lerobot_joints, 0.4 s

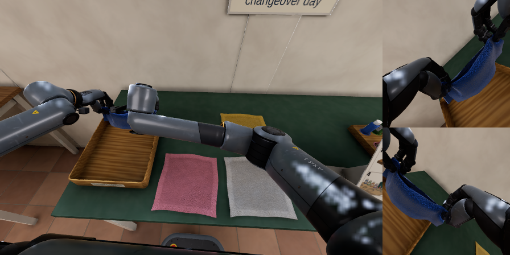R joints 65 6 -68 84 18 -80 74, 571 210 191, 17 4 -99, 96 23 17, 5, tips 19 41 121, 25 62 125, 6 62 125, -13 56 121. L joints -4 86 -8 118 60 -38 28, 563 389 186, 17 -4 -99, -97 18 -17, 4, tips 17 -42 121, 25 -62 125, 6 -62 125, -13 -54 121. Torso joints 698. Base. Head 4 50. Camera 127 5 628, 64 5 -77, 7 -100 0
{"right_j1.pos": 65.4, "right_j2.pos": 5.5, "right_j3.pos": -68.0, "right_j4.pos": 84.0, "right_j5.pos": 17.7, "right_j6.pos": -80.2, "right_j7.pos": 74.1, "right_grip.pos": 5, "right_thumb_x.pos": 18.5, "right_thumb_y.pos": 41.1, "right_thumb_z.pos": 121.1, "right_index_x.pos": 24.9, "right_index_y.pos": 62.0, "right_index_z.pos": 124.7, "right_middle_x.pos": 5.6, "right_middle_y.pos": 62.2, "right_middle_z.pos": 125.3, "right_ring_x.pos": -13.4, "right_ring_y.pos": 55.9, "right_ring_z.pos": 121.3, "left_j1.pos": -3.6, "left_j2.pos": 85.6, "left_j3.pos": -8.5, "left_j4.pos": 117.8, "left_j5.pos": 60.3, "left_j6.pos": -37.7, "left_j7.pos": 28.4, "left_grip.pos": 4, "left_thumb_x.pos": 17.5, "left_thumb_y.pos": -41.9, "left_thumb_z.pos": 121.2, "left_index_x.pos": 24.8, "left_index_y.pos": -62.1, "left_index_z.pos": 125.3, "left_middle_x.pos": 5.6, "left_middle_y.pos": -62.0, "left_middle_z.pos": 125.2, "left_ring_x.pos": -13.2, "left_ring_y.pos": -54.5, "left_ring_z.pos": 120.6, "t1.pos": 698.1, "forward.pos": 0.0, "left.pos": 0.0, "turn_left.pos": 0.0, "pan.pos": 4.1, "tilt.pos": 50.0}

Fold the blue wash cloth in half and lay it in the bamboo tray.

{"right_j1.pos": 67.7, "right_j2.pos": -0.8, "right_j3.pos": -71.3, "right_j4.pos": 76.4, "right_j5.pos": 15.5, "right_j6.pos": -77.7, "right_j7.pos": 78.0, "right_grip.pos": 0, "right_thumb_x.pos": 21.4, "right_thumb_y.pos": 65.4, "right_thumb_z.pos": 109.1, "right_index_x.pos": 22.9, "right_index_y.pos": 42.9, "right_index_z.pos": 117.4, "right_middle_x.pos": 5.6, "right_middle_y.pos": 51.3, "right_middle_z.pos": 120.7, "right_ring_x.pos": -13.5, "right_ring_y.pos": 55.2, "right_ring_z.pos": 121.1, "left_j1.pos": -12.7, "left_j2.pos": 87.3, "left_j3.pos": -2.3, "left_j4.pos": 114.7, "left_j5.pos": 65.1, "left_j6.pos": -30.6, "left_j7.pos": 21.6, "left_grip.pos": 0, "left_thumb_x.pos": 20.5, "left_thumb_y.pos": -67.4, "left_thumb_z.pos": 108.3, "left_index_x.pos": 22.8, "left_index_y.pos": -41.4, "left_index_z.pos": 116.8, "left_middle_x.pos": 5.6, "left_middle_y.pos": -50.0, "left_middle_z.pos": 119.8, "left_ring_x.pos": -13.3, "left_ring_y.pos": -54.3, "left_ring_z.pos": 120.5, "t1.pos": 696.9, "forward.pos": -0.1, "left.pos": 0.0, "turn_left.pos": 0.0, "pan.pos": 4.2, "tilt.pos": 50.0}
